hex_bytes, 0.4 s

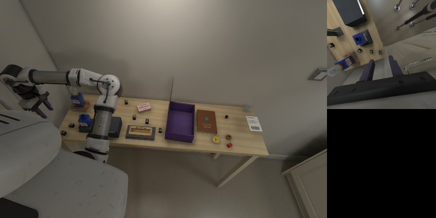R -530 664 494, 9 100 -2, -19 0 -98, 40. Base. Camera 927, 4 78 63, 100 -6 0

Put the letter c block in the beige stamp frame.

74B7A09677AB837BC0A2A800800800
